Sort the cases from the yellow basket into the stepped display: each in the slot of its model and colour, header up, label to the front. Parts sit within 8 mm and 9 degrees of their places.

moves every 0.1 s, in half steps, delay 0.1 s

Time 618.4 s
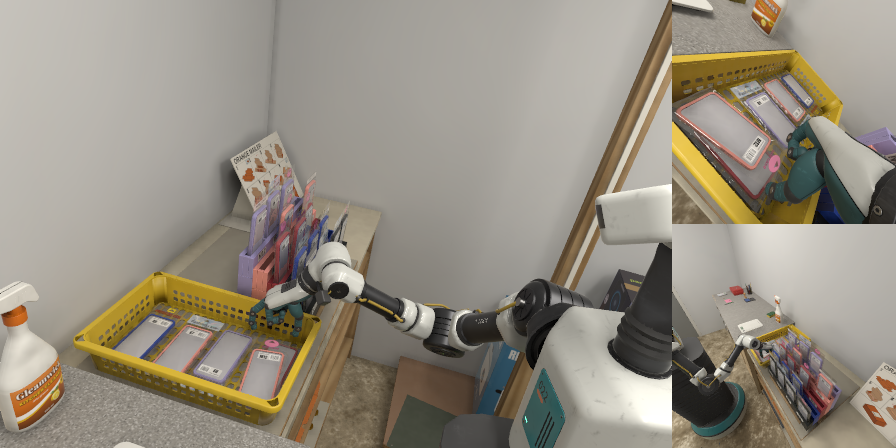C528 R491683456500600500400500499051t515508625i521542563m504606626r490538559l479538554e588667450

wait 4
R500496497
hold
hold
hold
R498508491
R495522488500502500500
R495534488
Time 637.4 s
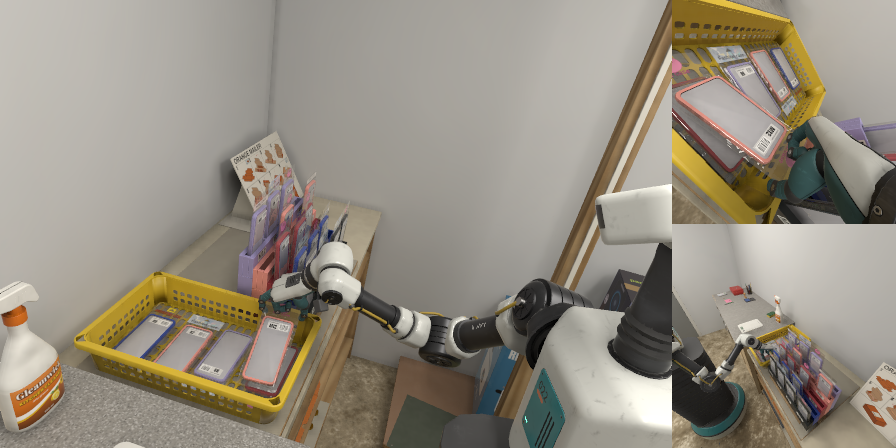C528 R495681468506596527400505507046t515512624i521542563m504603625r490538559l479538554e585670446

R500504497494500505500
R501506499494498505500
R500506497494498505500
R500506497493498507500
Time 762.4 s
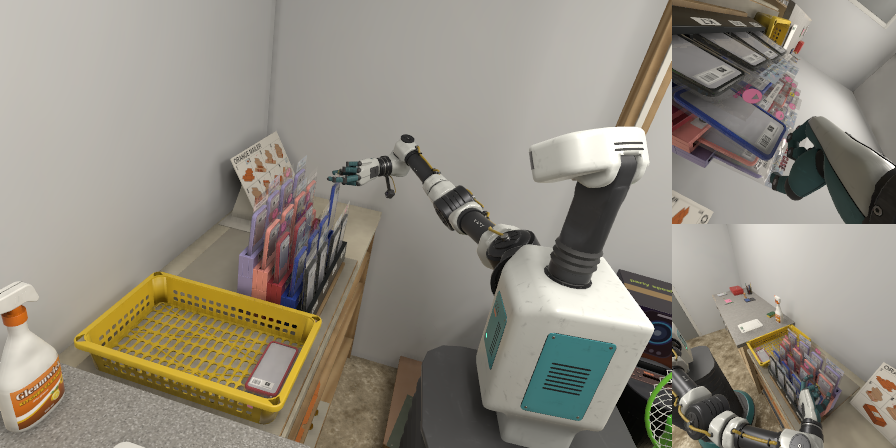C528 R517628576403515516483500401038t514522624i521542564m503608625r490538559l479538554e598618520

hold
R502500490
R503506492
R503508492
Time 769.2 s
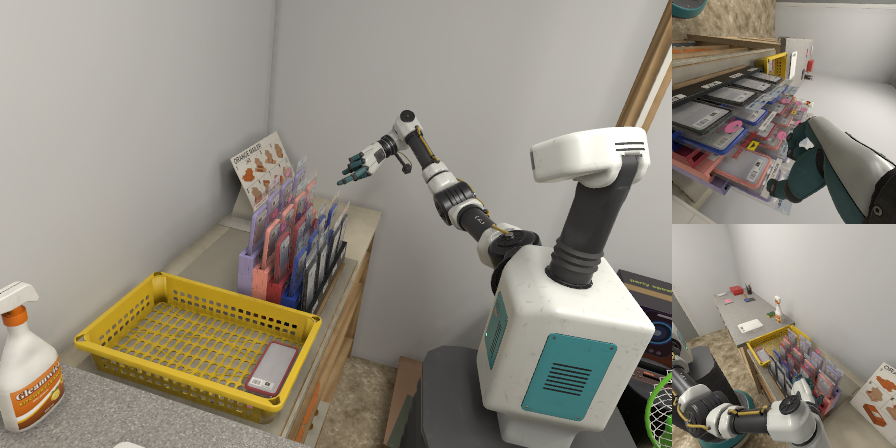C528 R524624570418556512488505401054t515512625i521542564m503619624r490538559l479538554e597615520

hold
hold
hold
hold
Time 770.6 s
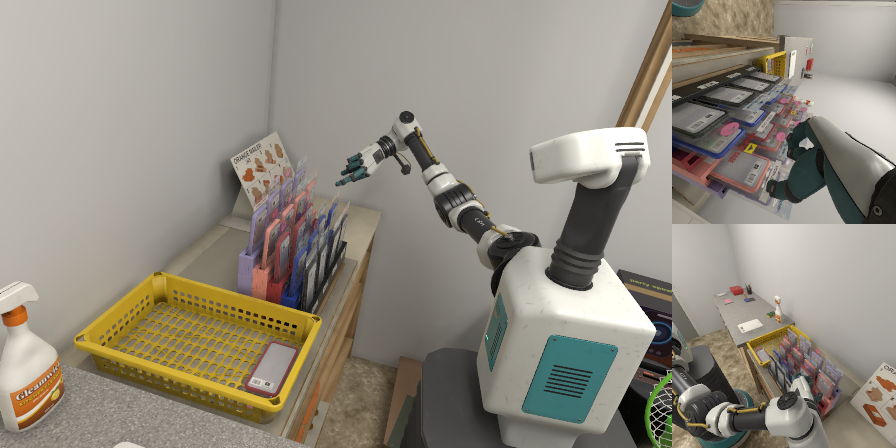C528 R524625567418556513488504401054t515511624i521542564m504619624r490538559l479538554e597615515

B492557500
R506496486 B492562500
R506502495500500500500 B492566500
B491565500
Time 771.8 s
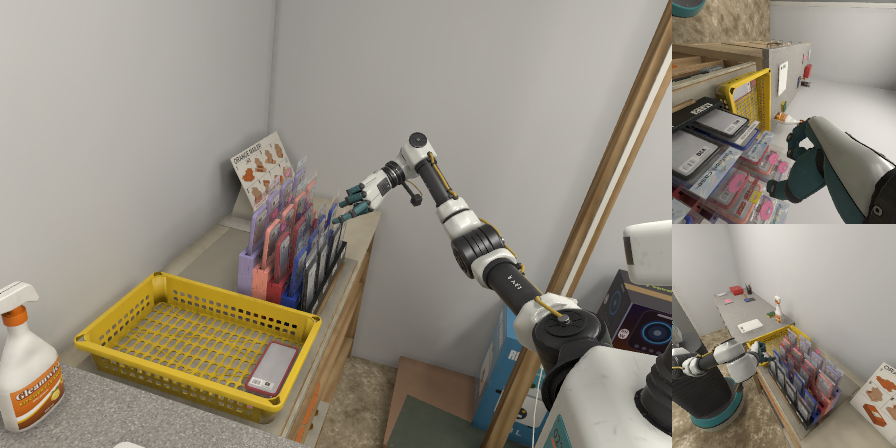C528 R522624506418556513488505401054t515511624i521542564m504619624r490538559l479538554e594615457

hold
hold
hold
hold
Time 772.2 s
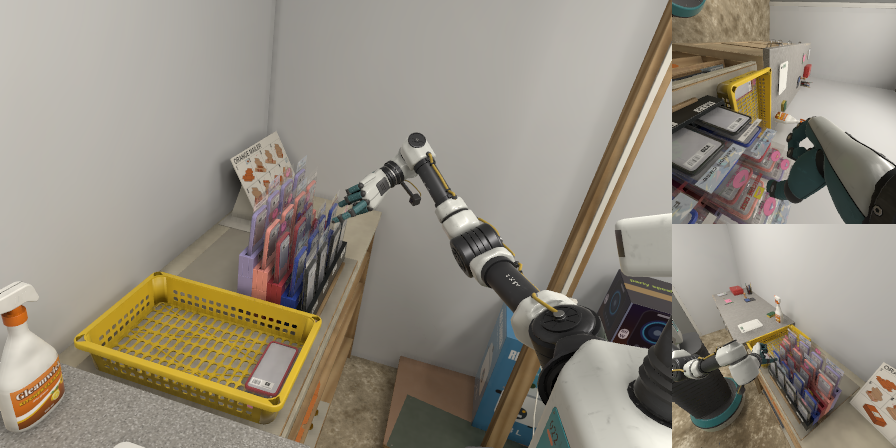C528 R521624508418556513488505401054t515511624i521542564m504619624r490538559l479538554e594615458

hold
hold
hold
R495496488497504494500
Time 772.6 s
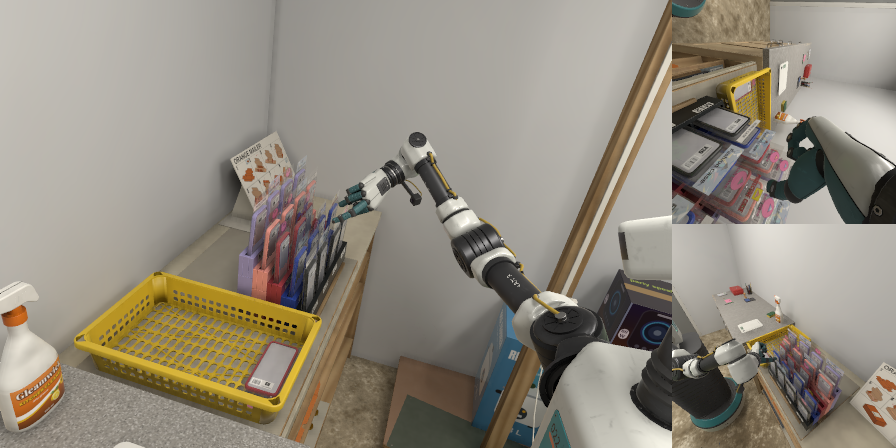C528 R521624508418556513488505401054t515511624i521542564m504619624r490538559l479538554e594615458

R487494482493510490500
R476496476489518485500
R471496470487522482500
R467496466486524478500
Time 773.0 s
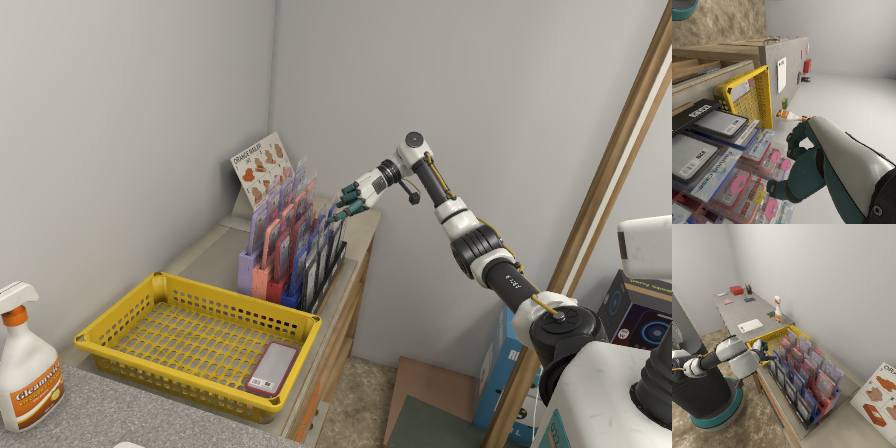C528 R519624506423562516481502402054t515511624i521542564m504619624r490538559l479538554e595616457

R467496463484526476500
R466500458484530476500
R467500457483530478500
R468502456484530479500
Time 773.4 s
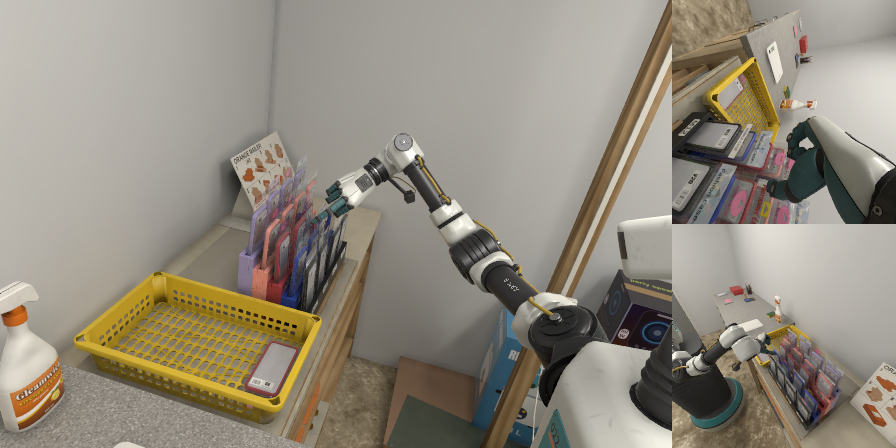C528 R512625499438575521463496407054t515511624i521542564m504619624r490538559l479538554e595619457

R470502454484530479500
R471506453485532481500
R473506452484534482500
R474512450485534484500
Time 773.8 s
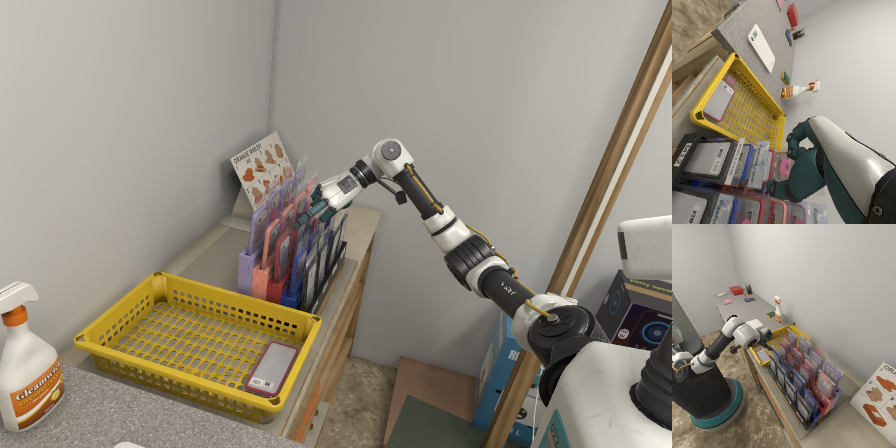C528 R506627491455586524443493418054t515511624i521542564m504619624r490538559l479538554e593623456

R477512451485534484500
R479518449487534485500
R482518449487536485500
R484524450487536488500
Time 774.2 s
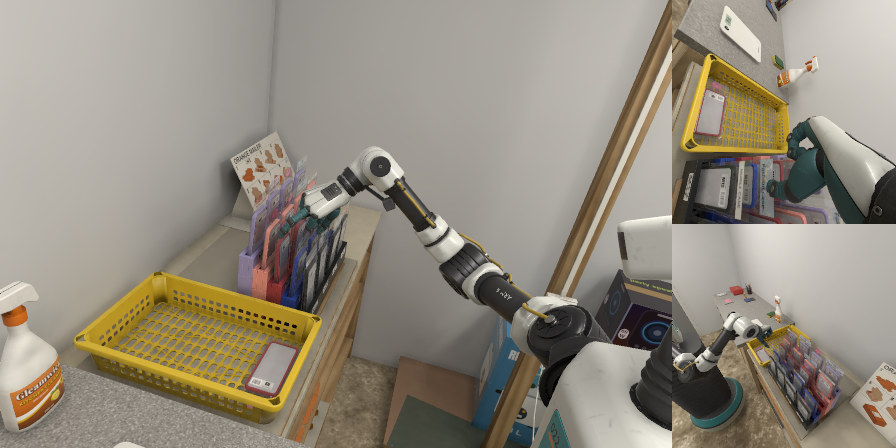C528 R502630481471593524425493435054t515511624i521542564m504619624r490538559l479538554e591628455

R484526450487536488500
R487532453486536491500
R488534454486538491500
R490542458488538492500
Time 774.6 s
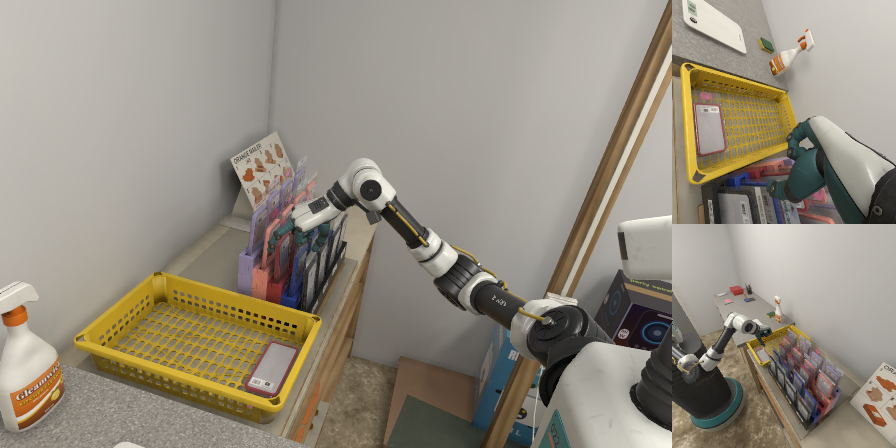C528 R499637472485597521410495456054t515511624i521542564m504619624r490538559l479538554e589634453

R489550461486538494500
R489556467488538495500
R489560470488538495500
R492564473486538496500
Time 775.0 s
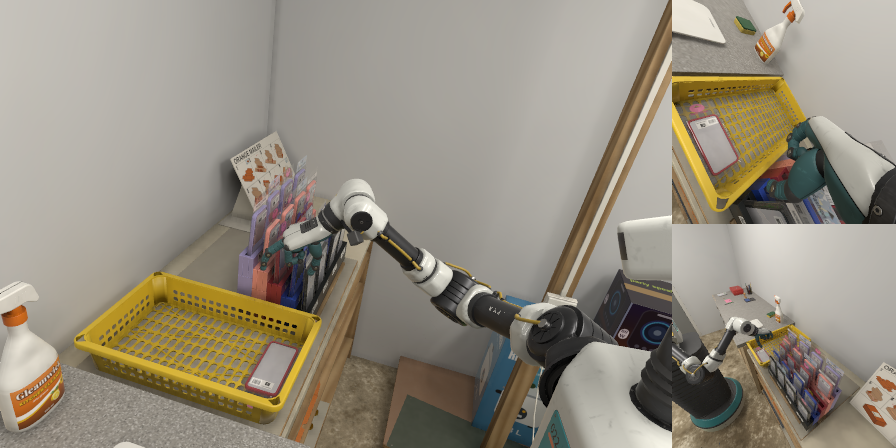C528 R497647464494599514402497483054t515511624i521542564m504619624r490538559l479538554e588643449

R491568475487538498500
R493568477489538499500
R494564478489534499500
R497552481490530498500
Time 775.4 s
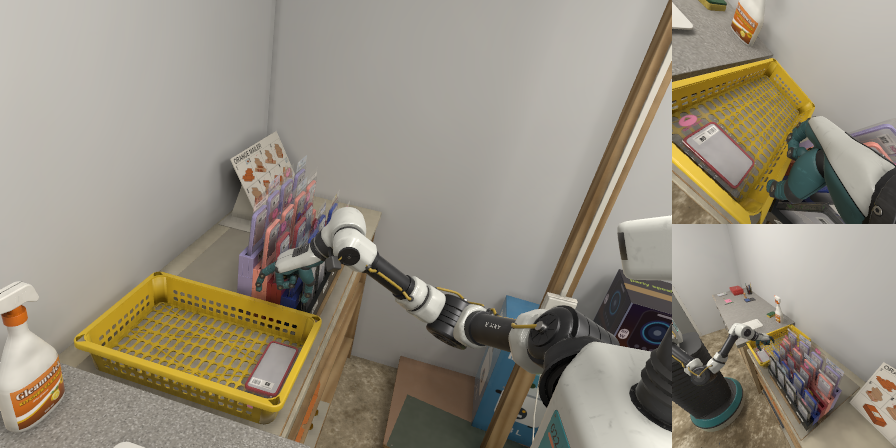C528 R495661459499600506401498510054t515511624i521542564m504619624r490538559l479538554e587654442

R497540484493524498500
R499522490497514500500
hold
hold
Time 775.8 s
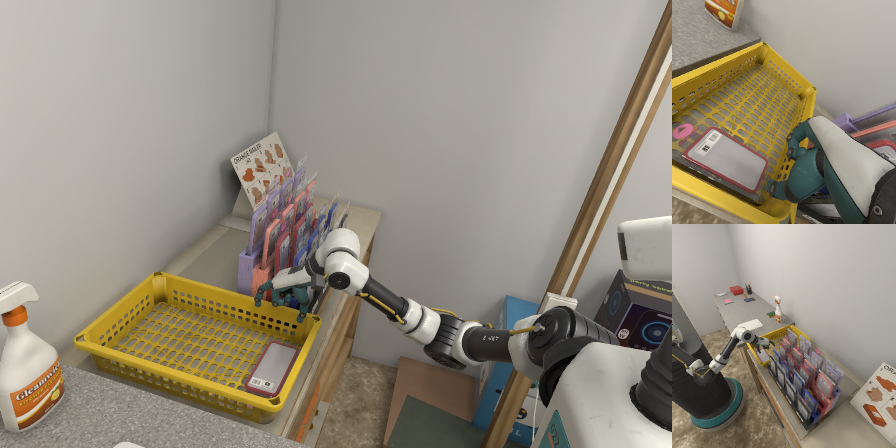C528 R494671456500600500404500527054t515511624i521542564m504619624r490538559l479538554e586661436

hold
R500496497
hold
hold
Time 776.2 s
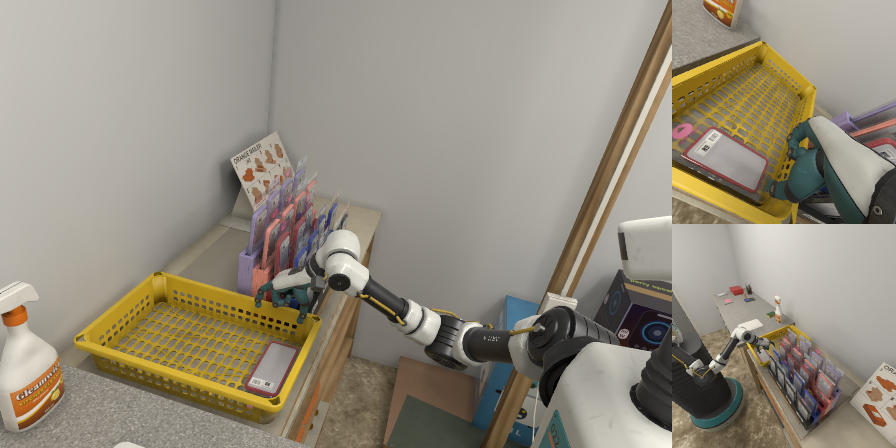C528 R494671456500600500404500527054t515511624i521542564m504619624r490538559l479538554e586662436

hold
hold
R500494500
hold
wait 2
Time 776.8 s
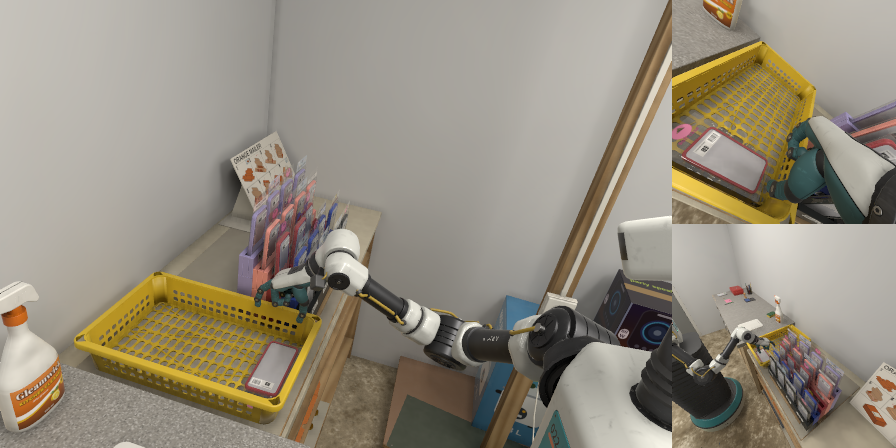C528 R494671457500600500404500527054t515511624i521542564m504619624r490538559l479538554e585661436

Rt500491500m500494502
Rt501491501m500491503
Rt501492501m500491503
Rt501493500m500493501
Rt500492499
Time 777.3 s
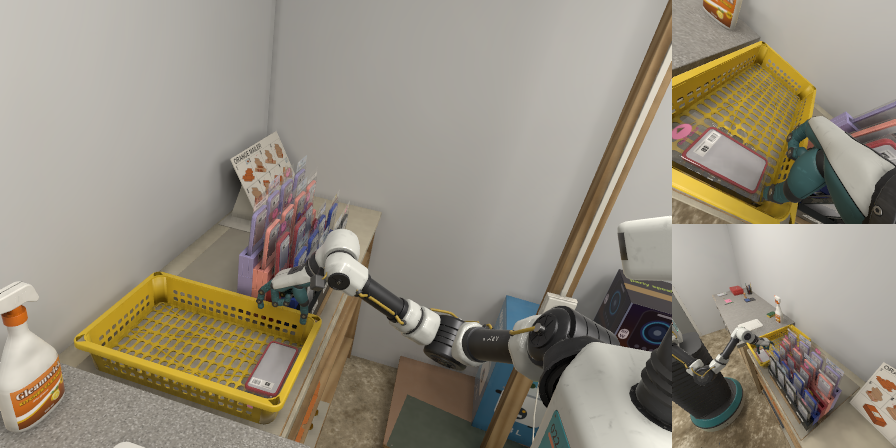C528 R494671457500600500404500527059t515502625i521542564m504610626r490538559l479538554e586661436

Rm500497500
Rm500497500
Rm500497500
Rt500499500m500497500
Rm500497499
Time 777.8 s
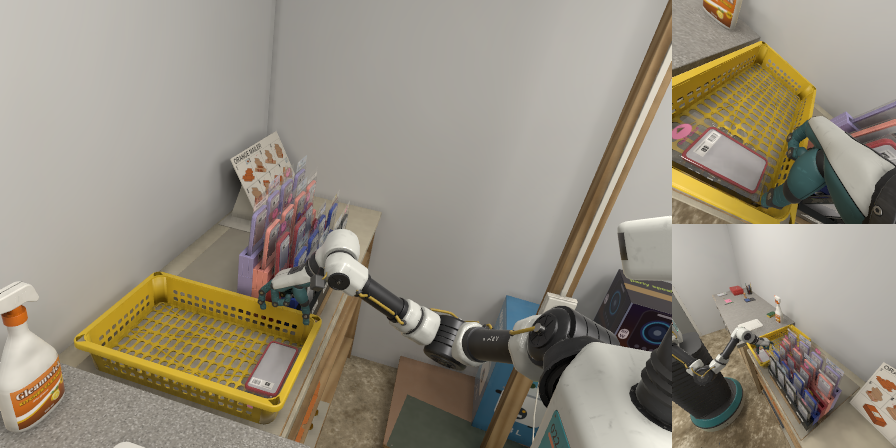C528 R494671457500600500404500527064t515494624i521542564m504604626r490538559l479538554e586661436

hold
Rm500498499
Rm500498500
R499498490
R493500474500498500500
R484502452503494500500
R475504433504492499500
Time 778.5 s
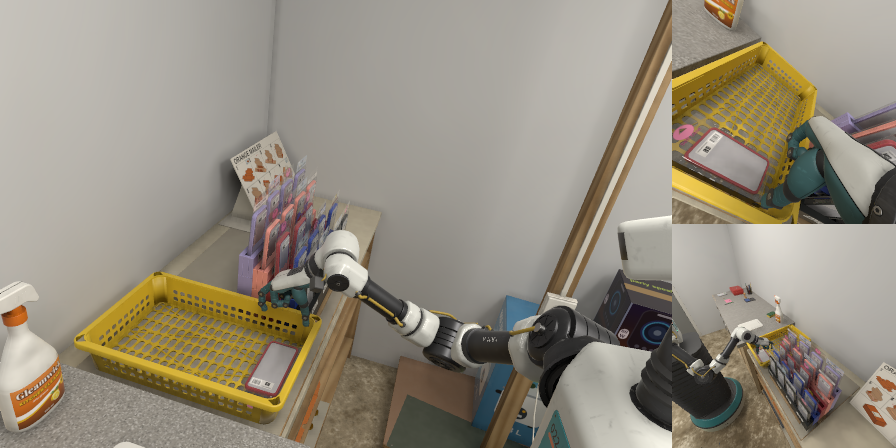C528 R493671455500600500404500526062t515494624i521542564m504600626r490538559l479538554e584663434

R472516426509488498500
R470532425510484496500
R479552441509486498500
R490568468
